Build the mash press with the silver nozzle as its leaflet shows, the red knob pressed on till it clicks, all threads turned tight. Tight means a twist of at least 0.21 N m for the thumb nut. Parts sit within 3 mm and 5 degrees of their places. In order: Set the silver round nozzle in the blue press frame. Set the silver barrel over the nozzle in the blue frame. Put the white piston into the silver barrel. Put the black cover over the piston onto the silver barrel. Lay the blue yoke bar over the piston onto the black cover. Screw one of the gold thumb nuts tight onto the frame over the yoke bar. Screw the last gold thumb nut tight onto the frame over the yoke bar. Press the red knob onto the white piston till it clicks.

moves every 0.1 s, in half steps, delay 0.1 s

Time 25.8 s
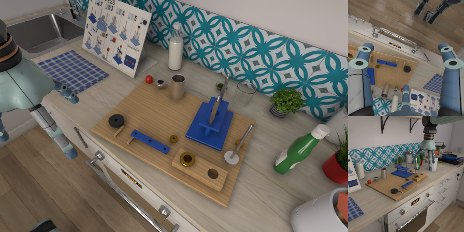C550 R440574300500600500426499567142t500418647i571541647m429541647e366509256

hold
R500494500
R500478500e500480500
R500462500e500460500
R502450502e500448498
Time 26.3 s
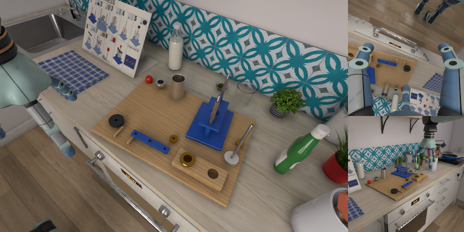C550 R440571299500600501426500567142t500418647i571541647m429541647e366508256

R504448502500500500500e500450500
R502452500e500452498
R498464500e500452498
R498480500e500456500
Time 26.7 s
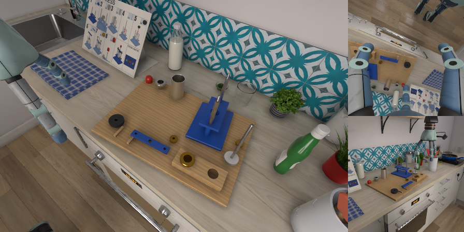C550 R441560300500600501426500567142t500418647i571541647m429541647e366497255

R500500500
hold
hold
hold
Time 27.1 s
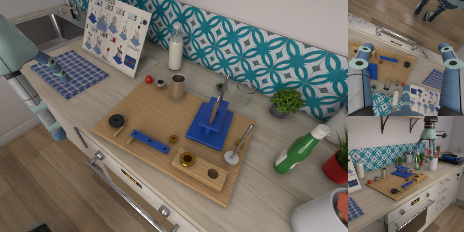C550 R441560300500600500426499567142t500418647i571541647m429541647e367492255

R500496500500500500500
B502499500
B509495502
R502500500 B518490504
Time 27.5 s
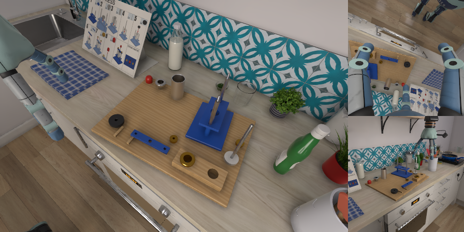C550 R441559300500600501426500567142t500418647i571541647m429541647e366492255

B528485506
B538480507
B545476508
B552472510
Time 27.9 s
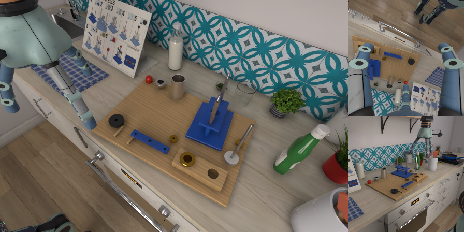C550 R454559307500600501425500566142t500418647i571541647m429541647e378492260

B555471511
B557470511
B557470511
B555470511
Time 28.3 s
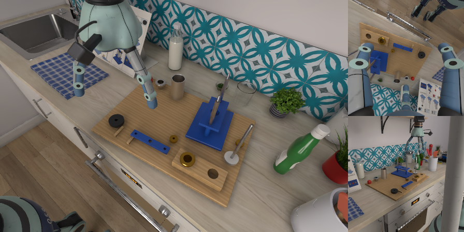C550 R478559320500600501422500563142t500418647i571541647m429541647e403492270

B552472511
B548475510
B541479508
B532483506
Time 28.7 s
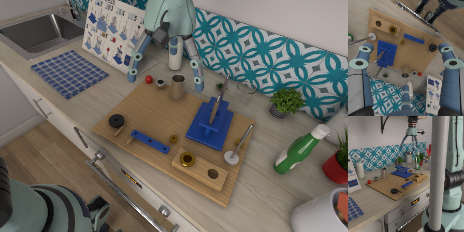C550 R500559332500600500421499561142t500418647i571541647m429541647e427492281

B524487504
B514492503
hold
hold
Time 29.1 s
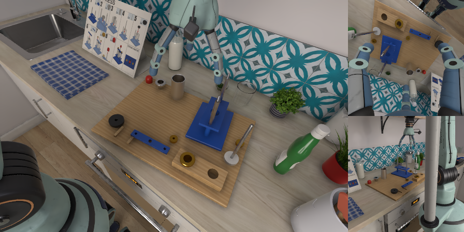C550 R509559338499600500420499560142t500418647i571541647m429541647e438492286

hold
hold
hold
hold
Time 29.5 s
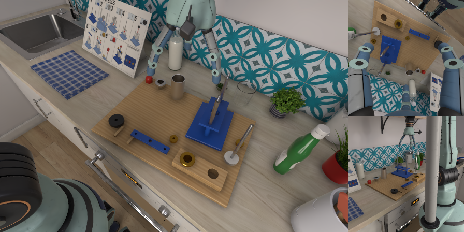C550 R508559337500600501420499560142t500418647i571541647m429541647e438492286

hold
hold
hold
R497498514500502500500t500503500i497498500m503498500
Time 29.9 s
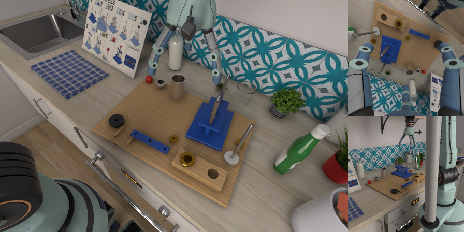C550 R508559337500600501420500560142t500418647i571541647m429541647e438492286

R492500529500506500500t500512500i490494500m510494500
R484526553500510500500i490494500m510494500
R481554571500514500500t500510499i491495499m509495499
R478568581500516500500t500506500i491495500m509495500
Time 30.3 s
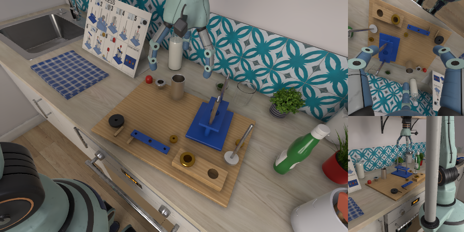C550 R505562345500600500423500564124t500430647i561535647m439535647e440492288

R478572583502516500500t500505500i490495500m510495500
R476572582502516500500t500505500i490494500m510494500
R476572580502518500500t500507500i490494500m510494500
R478570581502518500500t500508500i490494500m510494500
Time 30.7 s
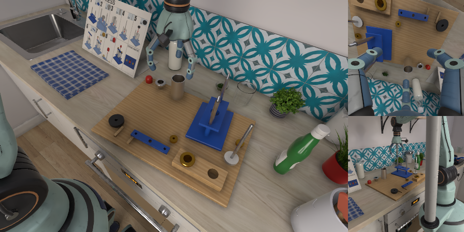C550 R500580365500600500433500574099t500438647i548528647m452527647e447497300

R478570581502516500500t500508500i491495500m509495500
R476572582502516500500t500508500i496498500m504498500
R478570583502518498500t500509500i497498500m503498500
R478572581502518498500t500509500i498499500m502499500
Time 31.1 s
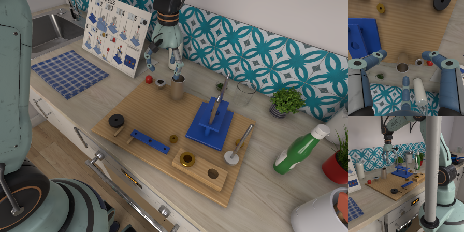C550 R496593381500600499442500581082t500447647i541523647m459523647e451502310

R478570581502516500500t500499500i496498500m504498500
R478572581502516500500t500505499i489494498m511494498
R478572581502518500500t500504499i497498499m503498499
R481574573502516500500t500511499i492495498m508495498
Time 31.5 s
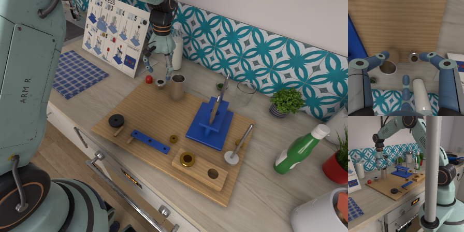C550 R491609398500600499453501588067t500453646i534520646m466520646e455512326

R484576559502514500500t500501501i506503501m494503501
R490564533t500498501
R497548514
R500524502
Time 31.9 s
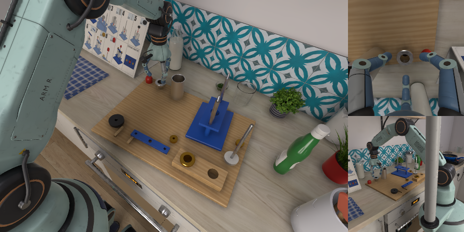C550 R488623409500600499460501592070t500456647i537521647m463521647e456523337

R500506500
hold
hold
R500500500500502500500
hold
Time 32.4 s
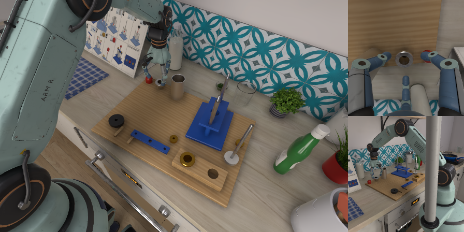C550 R488625409500600500460500592073t500456647i538522647m462522647e457524338

hold
R506514498t500505500i496498500m504498500
R510528497
R508532497t500505500i496498500m505498500
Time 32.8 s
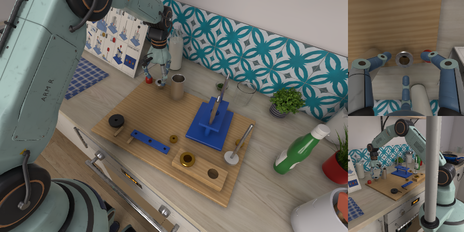C550 R488626409500600500461500592071t500457647i538522647m462522647e457524339

R504524498t500506500i495497500m505497500
R500514500t500506500m504497500
Rt500506500i495497500m505497500
Rt500506500i495497500m505497500
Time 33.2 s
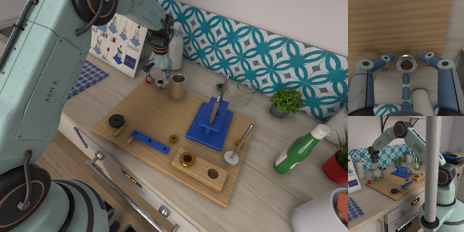C550 R489632408500600500461500592056t500465647i532518647m468518647e458527340

Rt500506500i495497500m505497500
Rt500506500i495497500m505497500
Rt500501500i498499500m501500500
Rt500507497i492495497m508495497
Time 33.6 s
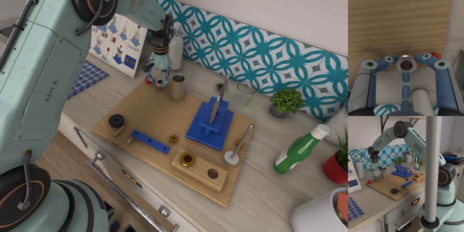C550 R489632408500600500461500592047t500470647i528516647m472516647e458527340

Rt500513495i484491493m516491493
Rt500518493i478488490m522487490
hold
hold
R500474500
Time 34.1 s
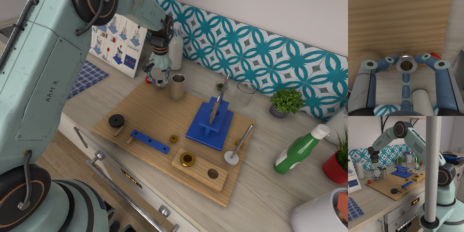C550 R489632408500600500461500592044t500472646i527515646m473515646e458527340

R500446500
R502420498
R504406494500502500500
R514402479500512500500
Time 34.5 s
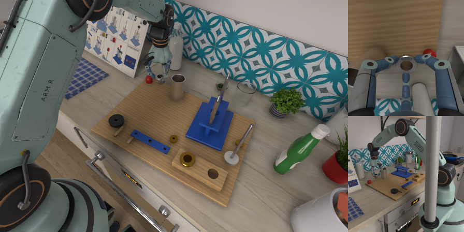C550 R489622408500600500461500592044t500472646i527515646m473515646e457523337

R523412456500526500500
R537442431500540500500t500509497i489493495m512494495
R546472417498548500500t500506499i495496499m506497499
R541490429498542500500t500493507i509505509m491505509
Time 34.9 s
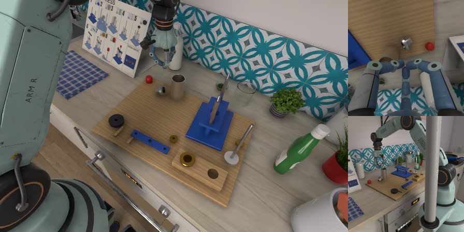C550 R494604399500600501478499598002t500488640i507504638m493504638e456513327

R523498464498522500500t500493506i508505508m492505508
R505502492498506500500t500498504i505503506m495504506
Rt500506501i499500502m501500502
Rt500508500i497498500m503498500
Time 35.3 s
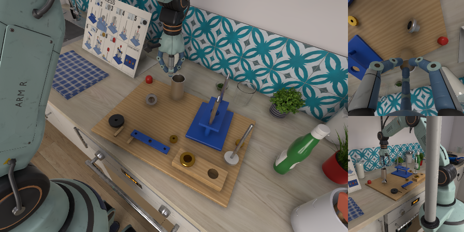C550 R500603390500600500497500600016t500484646i514508646m486508646e457510321

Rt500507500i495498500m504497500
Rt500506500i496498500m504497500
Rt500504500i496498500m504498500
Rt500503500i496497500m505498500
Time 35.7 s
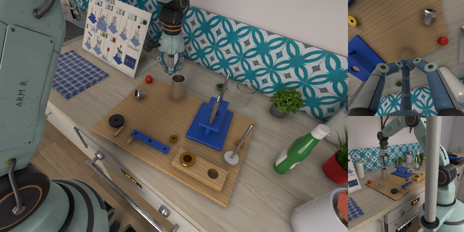C550 R500603390500600500497500600003t500494647i509506647m491505647e457510322

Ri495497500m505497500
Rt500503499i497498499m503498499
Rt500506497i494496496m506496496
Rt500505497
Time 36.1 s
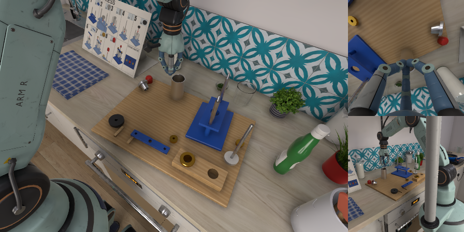C550 R500603390500600500497500600000t500494648i508505648m492505648e457510322

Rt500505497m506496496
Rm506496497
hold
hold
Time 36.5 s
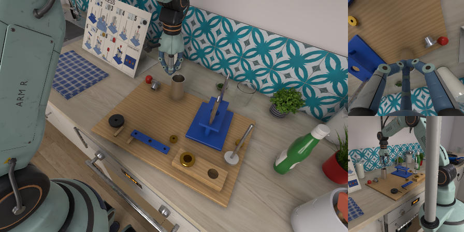C550 R500603390500600500497500600000t500494647i507504647m493504647e457510322

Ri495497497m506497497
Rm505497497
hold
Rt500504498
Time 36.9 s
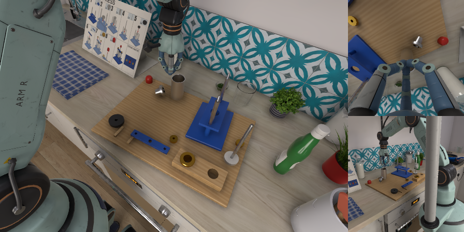C550 R500603390500600500497500600000t500494647i507505647m493505647e457510322

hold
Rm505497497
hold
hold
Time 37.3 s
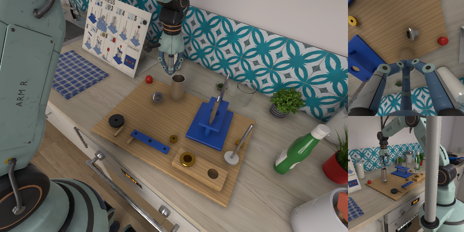C550 R500603390500600500497500600000t500494647i507505647m493505647e457510322

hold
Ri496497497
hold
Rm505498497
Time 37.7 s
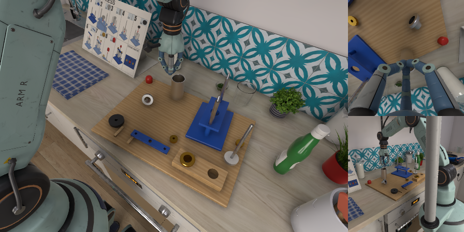C550 R500603390500600500497500600000t500494647i507505647m493505647e457510322

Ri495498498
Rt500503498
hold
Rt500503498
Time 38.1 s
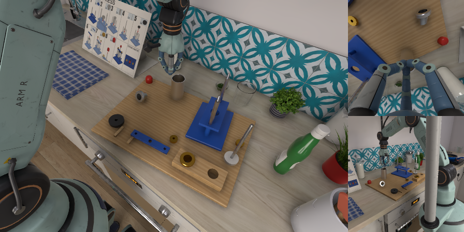C550 R500603390500600500497500600000t500495647i507505647m493505647e457510322

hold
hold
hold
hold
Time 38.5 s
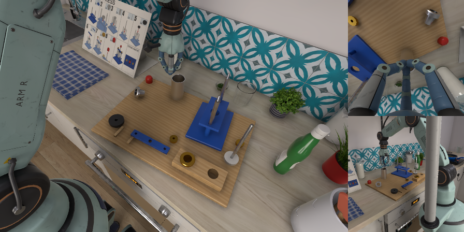C550 R500603390500600500497500600000t500494647i507505647m493505647e457510322

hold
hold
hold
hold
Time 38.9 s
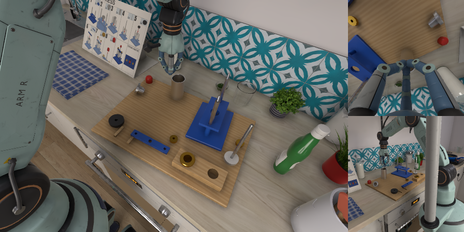C550 R500603390500600500497500600000t500494647i507505647m493505647e457510322

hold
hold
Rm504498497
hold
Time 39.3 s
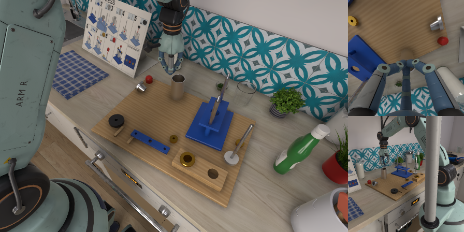C550 R500603390500600500497500600000t500494647i507505647m493505647e457510322

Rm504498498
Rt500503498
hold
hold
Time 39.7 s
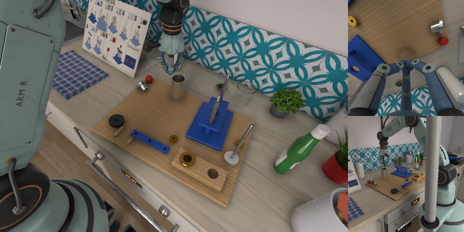C550 R500603390500600500497500600000t500494646i507505647m493505647e457510322

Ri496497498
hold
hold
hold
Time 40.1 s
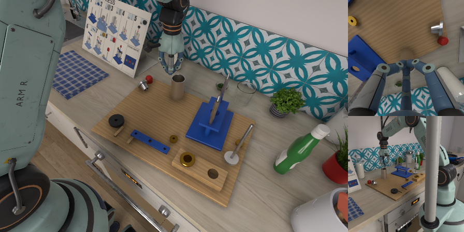C550 R500603390500600500497500600000t500494646i507505647m493505647e457510322

Rt500493499i506503500m494503500
hold
Rt500490502
Rt500486503i504502500m496502500
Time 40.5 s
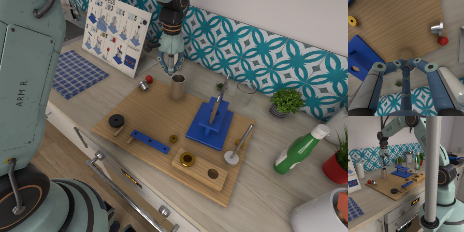C550 R500603390500600500497500600010t500488645i511507647m489507646e457510322

Rt500486503i502501500m498501500
Rt500487502m499500500
Rt500487502m500499500
Rt500487501i500499500
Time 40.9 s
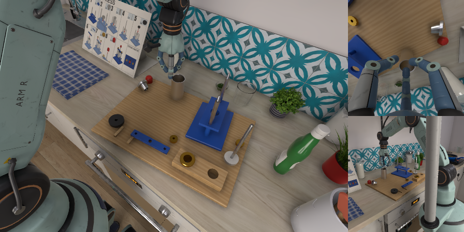C550 R500603390500600500497500600024t500472649i514508647m486508646e457510322

Rt500488501
Rt500488500
Rt500489499
Rt500489499
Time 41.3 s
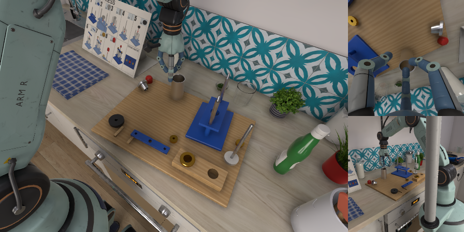C550 R500603390500600500497500600034t500456650i514508647m486508646e457510322

R498498500500498500500t500483497
R485490507496486500500
R469484514490470501500
R454488521484454503500t500497499
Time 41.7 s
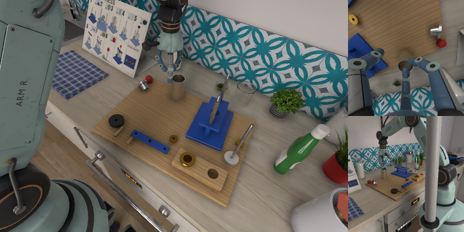C550 R496601391500600496486504599046t500438647i514507647m486508646e455510323

R448496524480442503500
R446500524478438500500
R444500524478436500500
R442500524478436502500
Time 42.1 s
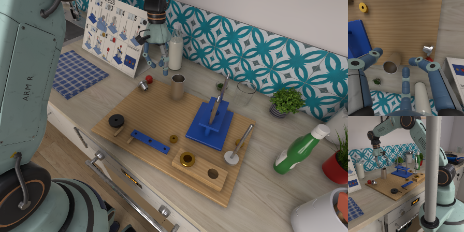C550 R486600395503598483449516584047t500437647i514507647m486508646e453513329

R442502524478438502500
R444502524478438502500
R442500524478436502500
R442500522478438502500
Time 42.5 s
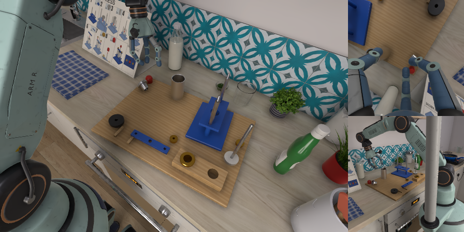C550 R474600400513595471416526547047t500437647i514507647m486508646e446518337

R444502522478438502500
R444506522478438502500
R444512522480436503500
R457530517480436503500
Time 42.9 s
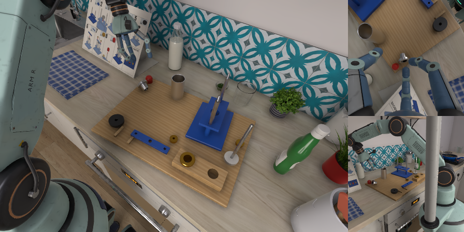C550 R462601405527590465404528499047t500437647i514507647m486508646e438522343

R471546510478438500500
R486556503478438500500
R494560502482442503500
R498568498488462501500
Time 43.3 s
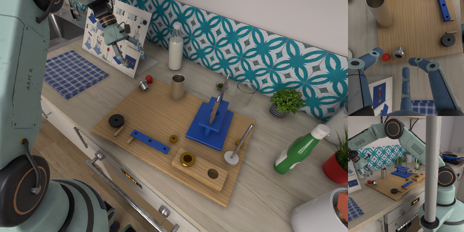C550 R458611407542584467416523451047t500437647i514507647m486508646e431526347

R500568500496486500500
R500558500500496500500
R500542500
R500522498
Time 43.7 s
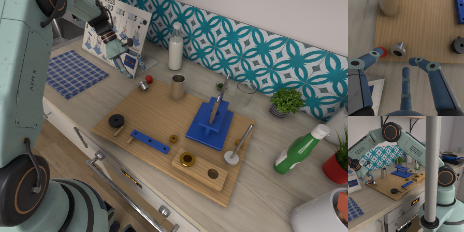C550 R458624407546583469423521440047t500437647i514507647m486508646e430530350

R500506498
hold
hold
hold
R506510496500502500500
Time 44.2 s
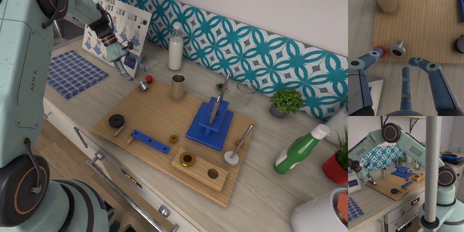C550 R458626407546583470423521440047t500437647i514507647m486508646e430531351

R513522491500504500500
R517526489
R515522491500502500500
R513522491
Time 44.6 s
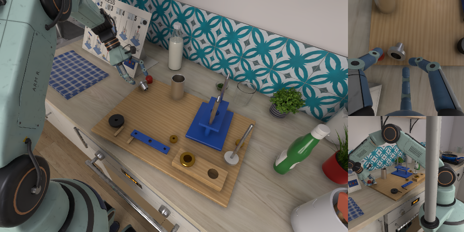C550 R460630405545583469421521442047t500437647i514507647m486508646e431532351

R511522491
R511520493
R508518495
R506510496
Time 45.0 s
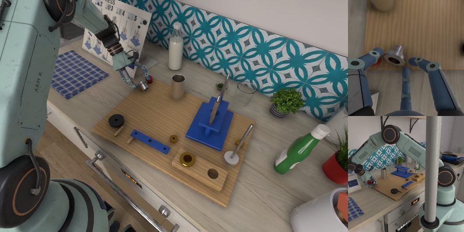C550 R463634403545583468421521442047t500437647i514507647m486508646e433533352

hold
hold
hold
Rt500515500i492496499m510495498
Rt500524500i485492491m515492491
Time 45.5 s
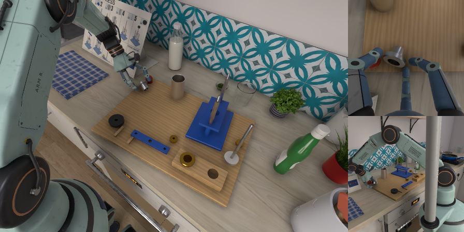C550 R463635403545583468421521442046t500437647i513507647m487507646e433533352

Rt500515503i485492491m515492491
Rt500520500i486491490m513490490
Ri487490490m512489490
Ri487490490m512488490
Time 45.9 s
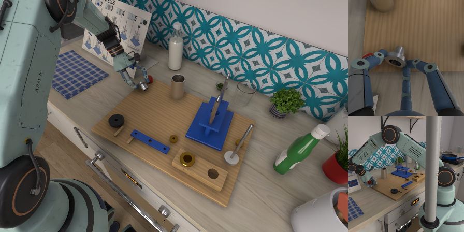C550 R463635403545583469421521442030t500447649i507505644m494505643e433533352

hold
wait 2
R498484498502502500500
R498466498506508500500
R500462498520528495500
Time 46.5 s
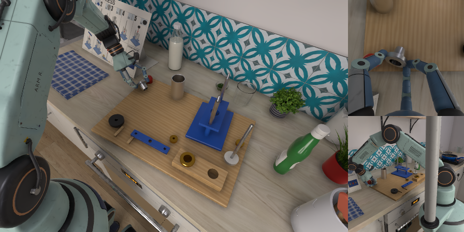C550 R463632403545584469420522444030t500447649i507505644m494505643e433531350

R502468496535548491500
R504474494541556489500
R506476494543558489500
R509478493543560489500
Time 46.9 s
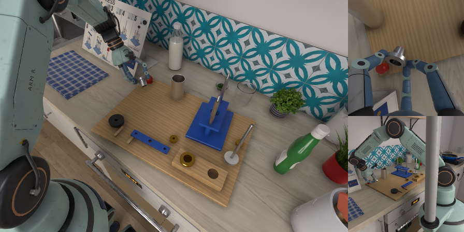C550 R463627402541588476409537481030t500447649i507505644m494505643e434525346

R511480489543558489500
R515486487543556489500
R517490487543558489500
R519494487543558489500
